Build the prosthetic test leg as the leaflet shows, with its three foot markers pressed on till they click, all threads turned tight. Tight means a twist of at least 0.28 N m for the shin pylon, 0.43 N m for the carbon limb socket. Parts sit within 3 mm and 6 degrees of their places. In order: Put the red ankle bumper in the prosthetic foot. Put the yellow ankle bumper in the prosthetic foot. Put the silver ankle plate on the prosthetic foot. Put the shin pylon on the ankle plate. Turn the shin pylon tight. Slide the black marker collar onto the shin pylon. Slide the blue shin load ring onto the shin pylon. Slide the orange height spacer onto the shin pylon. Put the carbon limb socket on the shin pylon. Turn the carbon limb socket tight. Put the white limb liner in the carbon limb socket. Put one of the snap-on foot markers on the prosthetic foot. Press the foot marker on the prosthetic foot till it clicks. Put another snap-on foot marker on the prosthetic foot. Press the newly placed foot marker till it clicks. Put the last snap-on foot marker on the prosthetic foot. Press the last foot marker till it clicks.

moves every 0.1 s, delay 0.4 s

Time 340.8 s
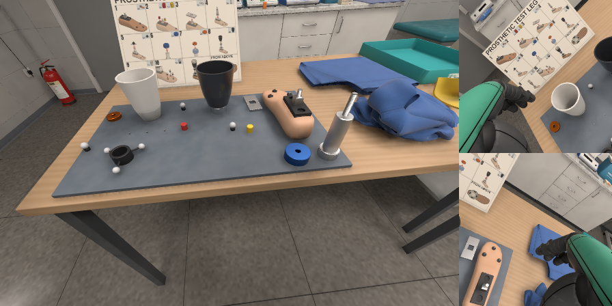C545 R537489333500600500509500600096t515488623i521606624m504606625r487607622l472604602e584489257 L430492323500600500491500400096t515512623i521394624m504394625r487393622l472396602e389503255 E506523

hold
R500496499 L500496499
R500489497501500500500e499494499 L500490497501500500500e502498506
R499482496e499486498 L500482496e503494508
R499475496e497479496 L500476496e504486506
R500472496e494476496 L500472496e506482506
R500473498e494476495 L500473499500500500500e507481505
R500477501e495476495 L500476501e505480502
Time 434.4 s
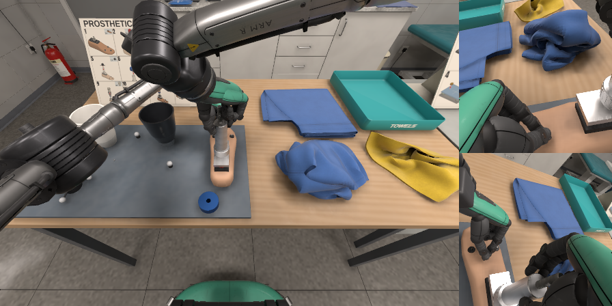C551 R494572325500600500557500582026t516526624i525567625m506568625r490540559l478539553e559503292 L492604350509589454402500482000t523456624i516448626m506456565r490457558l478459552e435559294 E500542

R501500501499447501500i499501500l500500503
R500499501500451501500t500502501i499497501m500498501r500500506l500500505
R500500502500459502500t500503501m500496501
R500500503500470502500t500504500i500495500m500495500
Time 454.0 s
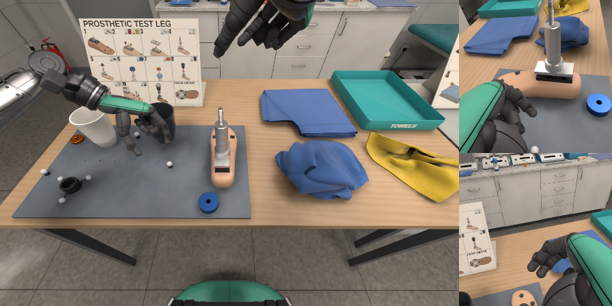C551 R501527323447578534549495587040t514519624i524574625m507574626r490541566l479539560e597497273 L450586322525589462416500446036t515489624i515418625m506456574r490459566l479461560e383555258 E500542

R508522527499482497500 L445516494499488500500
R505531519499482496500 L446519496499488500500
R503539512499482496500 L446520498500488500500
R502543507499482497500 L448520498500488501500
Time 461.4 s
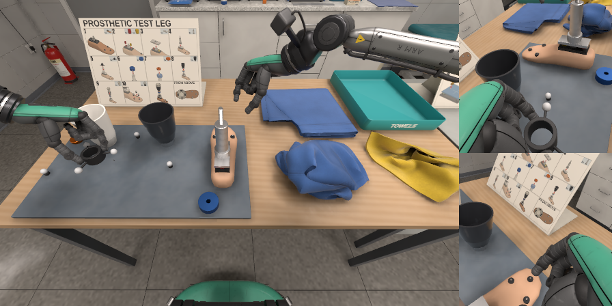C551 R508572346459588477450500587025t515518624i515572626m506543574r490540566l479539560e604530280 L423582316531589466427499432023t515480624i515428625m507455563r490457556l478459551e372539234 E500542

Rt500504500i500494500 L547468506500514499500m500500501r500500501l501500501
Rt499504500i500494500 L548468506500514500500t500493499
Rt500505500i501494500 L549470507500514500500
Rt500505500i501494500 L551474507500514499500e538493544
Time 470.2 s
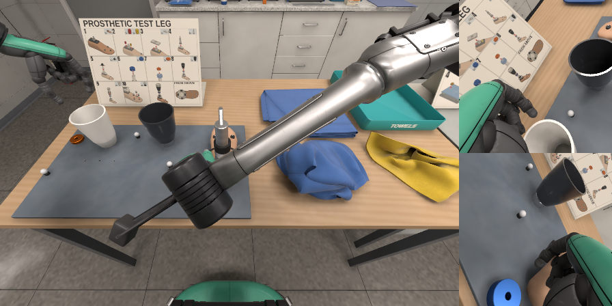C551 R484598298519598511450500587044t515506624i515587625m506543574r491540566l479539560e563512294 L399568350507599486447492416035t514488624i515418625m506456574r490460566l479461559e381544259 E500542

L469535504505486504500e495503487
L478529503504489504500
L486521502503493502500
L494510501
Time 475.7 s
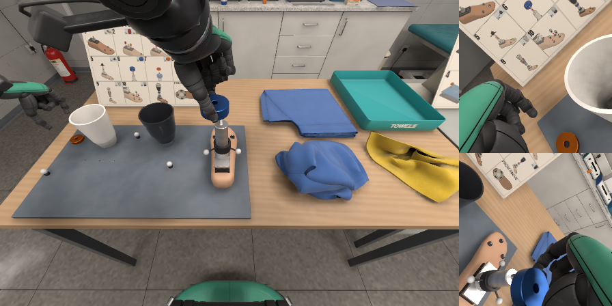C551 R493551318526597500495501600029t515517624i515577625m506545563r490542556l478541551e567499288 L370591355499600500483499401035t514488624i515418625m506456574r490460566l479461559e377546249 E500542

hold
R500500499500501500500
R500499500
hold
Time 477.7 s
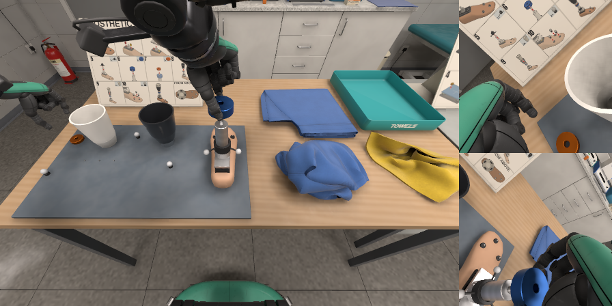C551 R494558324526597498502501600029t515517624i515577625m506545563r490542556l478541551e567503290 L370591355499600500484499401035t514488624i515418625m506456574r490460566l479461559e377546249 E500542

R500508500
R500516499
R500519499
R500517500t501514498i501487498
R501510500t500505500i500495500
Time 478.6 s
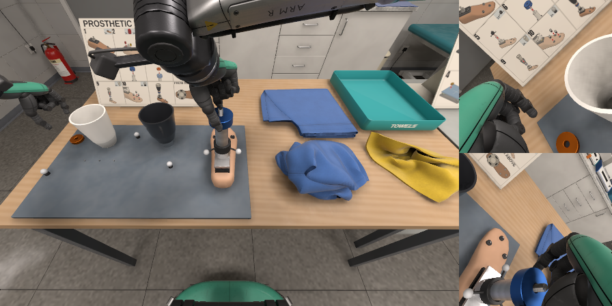C551 R494565324526597498502502600029t516517624i515577625m506545563r490543556l478541551e566506292 L370591355499600500484499401035t514488624i515418625m506456574r490460566l479461559e377546249 E500542

Rt500495500i500505500m500500502r500499501l500499501
Rt500492500i500508500m500499506r500499502l501497503
Ri500506500m500498507r500499505l501498505
Rm500499507r500499504
Rm500500505r500499507
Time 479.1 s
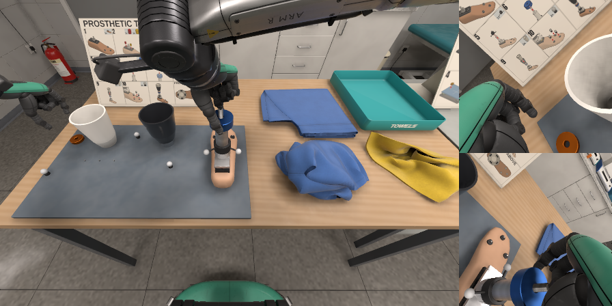C551 R495566324526597498502501600034t516514625i515580626m506545563r490543556l478541551e566506292 L370591355499600500484499401035t514488624i515418625m506456574r490460566l479461559e377546249 E500542

Rr500499505l500500502
Rm500501502r500499504
R500500500m500501503l500500502
hold
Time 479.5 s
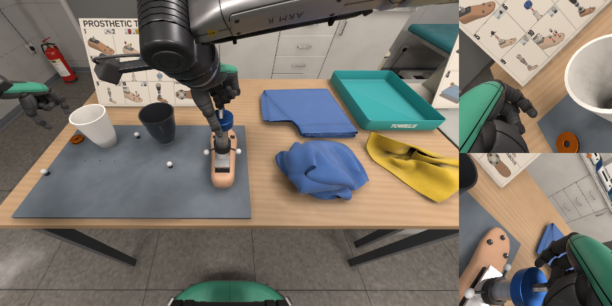C551 R495566324526597498502501600044t516506625i515587626m506543571r490541561l479539556e566506292 L370591355499600500484499401035t514488624i515418625m506456574r490460566l479461559e377546249 E500542

R500499500l500500502 L500501500
R500490500 L500506500
R501480501500500501500m500501502 L500512500
R503473504500498503500m499500500 L500518500
R506473508499496506500m500500499 L501522500
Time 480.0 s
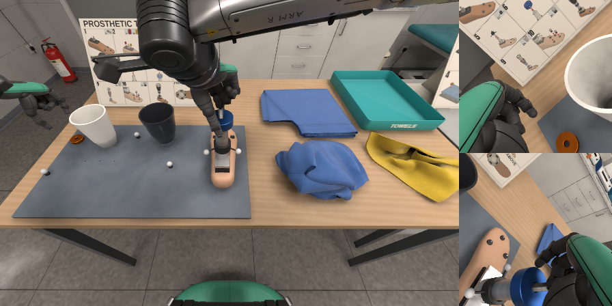C551 R494566324526597498502501600044t516506625i515587626m506543574r490540566l479539558e566506292 L370591355499600500484500401035t514488624i515418625m506456574r490460566l479461559e377546249 E500542

R511482514498493510500 L501519500
R514493519497491514500 L501513500
R514501519496490515500 L501506500
R514505518496490515500
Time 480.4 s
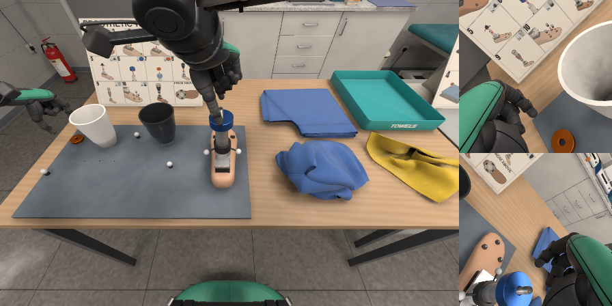C551 R495557325523597498500502600045t516506625i515587626m506544575r490540566l478539559e568504290 L370598355499600500483499401035t514488624i515418625m506456574r490460566l479461559e377548249 E500542

R512509517497490515500
R511512515497490515500
R511516513497490515500
R510518513497490515500 L500500500
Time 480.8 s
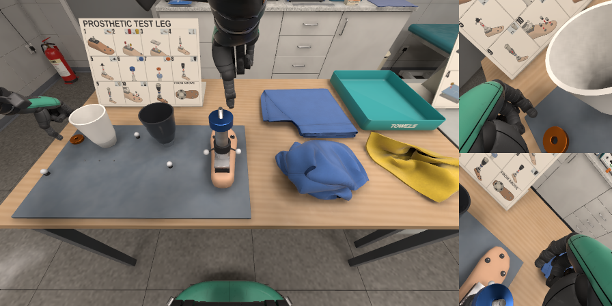C551 R499555333504600495486505599045t516506625i515587626m506544574r490540566l478539559e582508288 L371602355499600500483499401035t514488624i515418625m506456574r490460566l479461559e377549249 E500542

R510519512497490515500
R509520512497490515500
R509519512497491514500
R508517511497492513500
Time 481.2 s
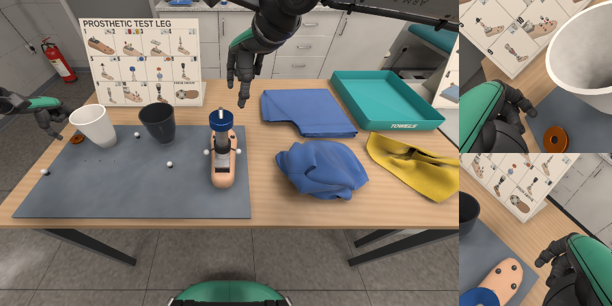C551 R503560339484598489470505595045t516506625i515587626m506544574r490540566l478539559e595519285 L371602355499600500483499401035t514488624i515418625m506456574r490460566l479461559e377549249 E500542

R506513508498493510500
R505509506499495507500
R502505503
hold
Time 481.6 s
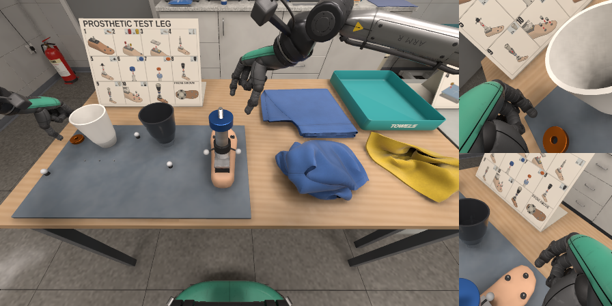C551 R506568344466592481455502589045t516506625i515587626m506544574r490540566l478539559e602530281 L371603355499600500483499401035t514488624i515418625m506456574r490460566l479461559e377549249 E500542

hold
hold
hold
L500506500
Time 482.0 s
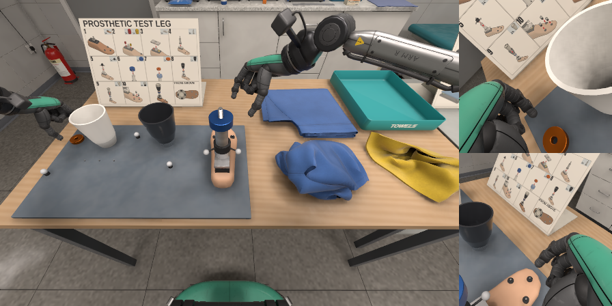C551 R508572346459588477450499587045t516506625i515587626m506544574r490540566l478539559e604536280 L371603355499600500483499401035t514488624i515418625m506456574r490460566l479461559e377549249 E500542

L500513500
L500517500
L500517500
L500515500
L500513499
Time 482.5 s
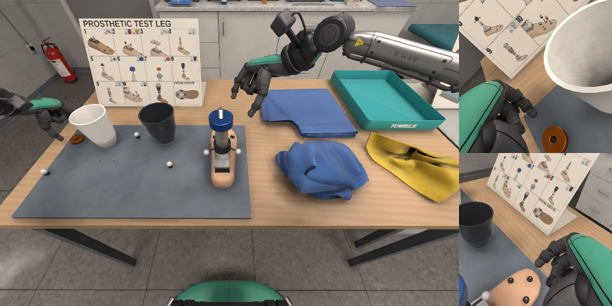C551 R508572346459589477450499587045t516506625i515587626m506544574r490540566l478539559e604536280 L370604355499600500483499401035t514488624i515418625m506456574r490460566l479461559e378550250 E500542

hold
L500502500
hold
Lt500495500i500505500
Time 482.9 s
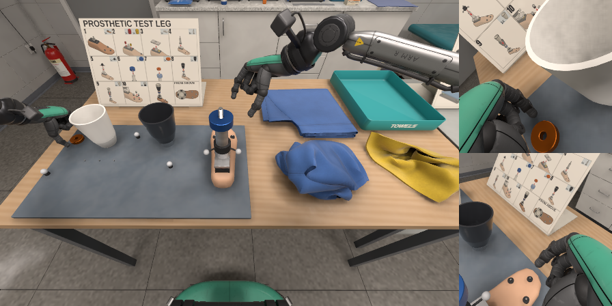C551 R508572346460589477450499587045t516506625i515587626m506544574r490540566l478539559e604536280 L370611355499600499483499401035t514488624i515418625m506456574r490460566l479461559e378552250 E500542

hold
Li500505500
Lt500496500i500506500
Lt500496500
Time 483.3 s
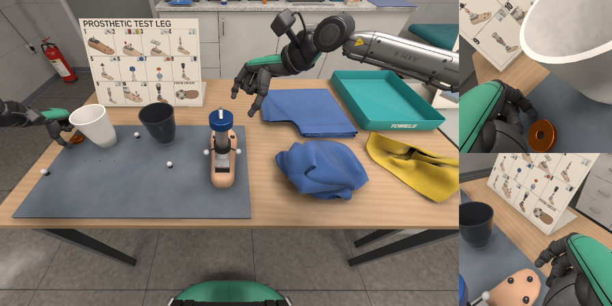C551 R508572346460589477450499587045t516506625i515587626m506544574r490540566l478539559e604536280 L370613355499600500483500401035t515488624i515419625m506456574r490460566l479461559e379553251 E500542

Lt500496500i500506500
Lt500496500i500506500
Lt500496500i500507500
Lt501500500i500504500
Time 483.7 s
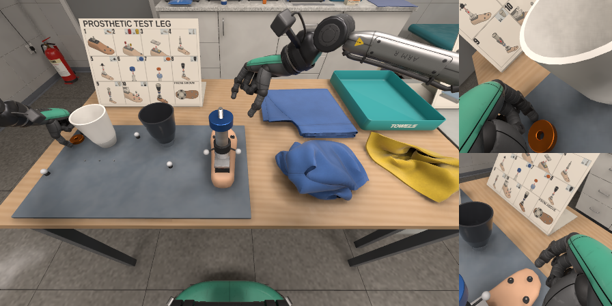C551 R508572346460589477450499587045t516506625i515587626m506544574r490540566l478539559e604536280 L370612355499600500483500401026t515482624i515425626m506456574r490460566l479461559e379553250 E500542

Lt501496499i501506498
Lt501491498i502510497m500500497r500499498l500499498
Lt500487497i502512497r500500497l501500497
Lm500500497l501500497
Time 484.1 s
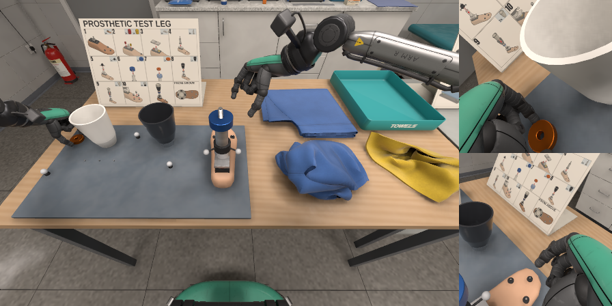C551 R508572346460589477450499587045t516506625i515587626m506544574r490540566l478539559e604536280 L370612356499600500483500401022t515479625i514428626m507456574r490460566l479461559e379553250 E500542

Lm500500497r500500497l501499497
Lt501489498m500500497r500500497l500500498
Lm500500497l500500498
Lm500500497r499500497l500500498
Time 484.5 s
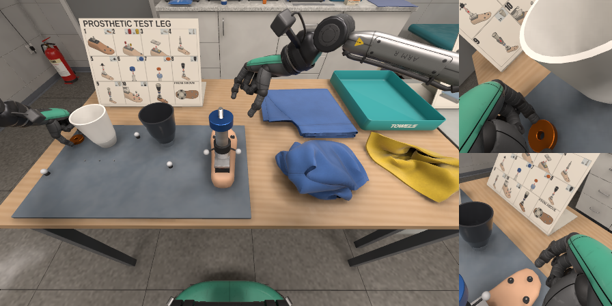C551 R508572346460589477450500587045t516506625i515587626m506544574r490540566l478539559e604536280 L370613355499600500483500401020t515479624i515430625m507456571r490460563l479461557e379553250 E500542

Rt499504500i500496500 L500494500
L500484500m500500497r500499497l500499498
Ri500496500 L500471500
Rt500503500i500496500 L500462500
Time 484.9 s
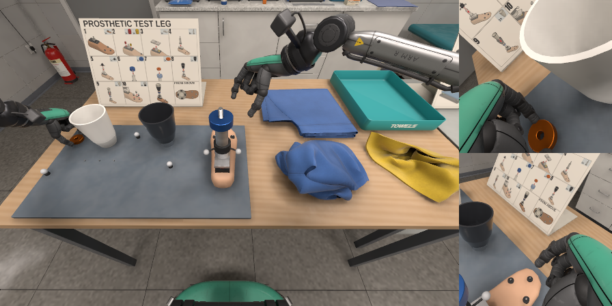C551 R508572346460589477450499587045t516506625i515587626m506544574r490540566l478539559e604536280 L370613355499600500483500401020t515478624i515430625m507456568r491460560l479461554e379553250 E500542

Rt500503500i500495500 L500455500m500499498r499499499l500499499
Rt500503500 L500448500
Rt500503500i500495500 L503445500e498484502
Rt500504500i500495500 L508445499r500498499l500499500
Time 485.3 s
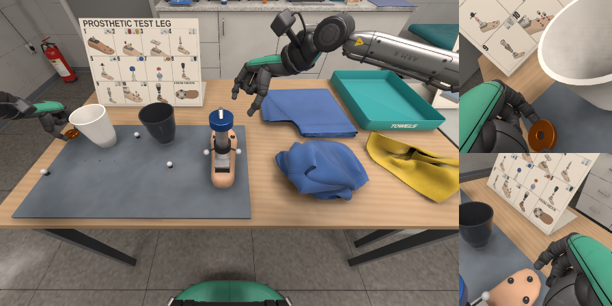C551 R508572346460589477450500587039t515509625i515583626m506544574r490540566l478539559e604536280 L370604355499600500483500401020t515478624i515430625m507456564r490459557l479460552e378551250 E500542

Rt501504500i500494500 L517450496
Rt501504500i500494500 L530457492
Rt500504500i500494500 L541467489
Rt500505500i500494500 L548478488
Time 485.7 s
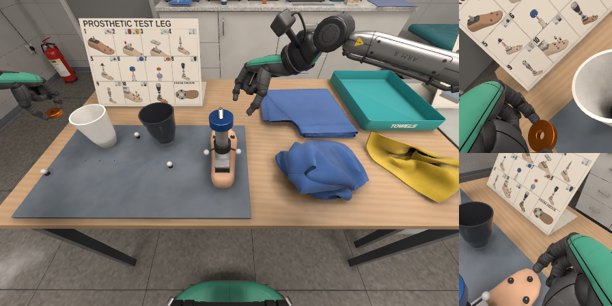C551 R508572346460589477450500587032t515513625i515577626m506544574r490540566l478539559e604536280 L371582355499600500484500401021t515478624i515430625m507455563r490458556l478459551e377545249 E500542

Rt500505500i500494500 L551486487
Rt500505500i500494500 L553489487
Rt500505500i500494500 L553491486
Rt500505500i501493500 L554491486
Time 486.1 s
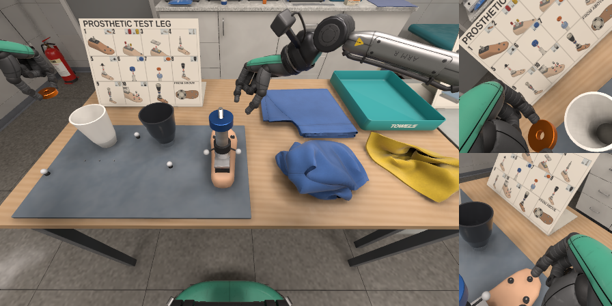C551 R508572346460589477450500587024t515518625i515570626m506544574r490540566l478539559e604536280 L385566352499600500484500401021t515478624i515430625m507455563r490457556l478458551e376541248 E500542

Rt500505500i501493500 L554491486
Rt500506500i501493500 L553490486
Rt500506500i501493500 L553490487e507500518
Rt500506500i501494499 L553491487
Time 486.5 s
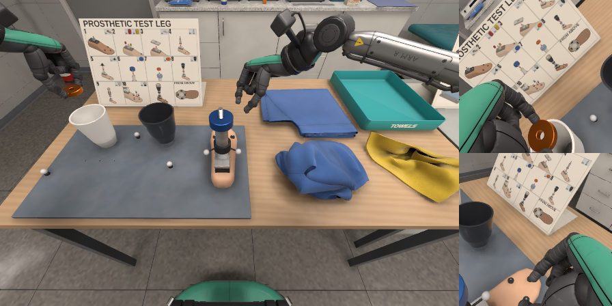C551 R508572346460589477450500587014t515524625i515562626m506544574r490540566l478539559e604536280 L408561346499600500484500401021t515478624i515430625m507455563r490457556l478458551e376540248 E500542

Rt499506500i500496499 L553491486
Rt500506500 L553491486
Rt500506500 L553490486
Rt500506500 L553490486
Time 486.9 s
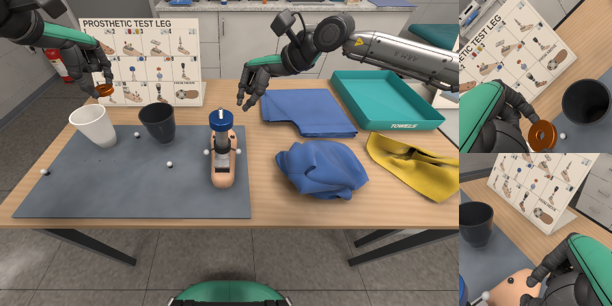C551 R508572346460589477450500587003t515531625i517554626m506544574r490540566l478539559e604536280 L431557341499600500484500401021t515478624i515430625m507455563r490457556l478458551e378541254 E500542

L553490486
Rt500506498i501494498m500500499 L553491487
Rm500500497r500500497l501500498 L553491486e534492532
L553490486e536490530
